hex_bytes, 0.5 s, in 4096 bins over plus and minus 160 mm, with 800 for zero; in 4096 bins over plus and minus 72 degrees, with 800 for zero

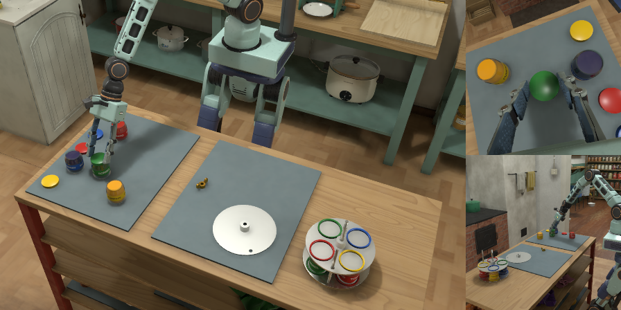R -394 1107 1187, -24 87 -44, -88 0 48, 53. Base. Camera 1999, 2 68 73, 100 -3 0

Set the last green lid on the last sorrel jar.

7E1802838800800800820800800800
